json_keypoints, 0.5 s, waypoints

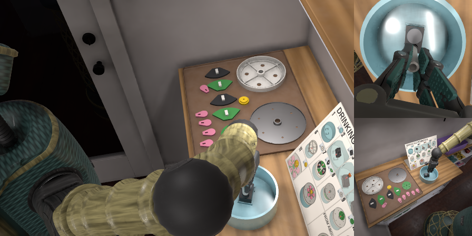R 523 -373 117, 0 0 -100, 40 -92 0, 13. Base. Camera 90 -832 1142, 33 59 -74, 76 -63 -16
{"arm": {"points": [522.8, -372.2, 237.0, 516.2, -357.8, 117.0, 529.4, -387.6, 117.1]}, "base": [0.0, 0.0, 0.000]}

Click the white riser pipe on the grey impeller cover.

{"arm": {"points": [523.0, -372.9, 219.4, 518.7, -363.2, 99.5, 526.8, -381.5, 99.4]}, "base": [-0.1, 0.0, 0.000]}
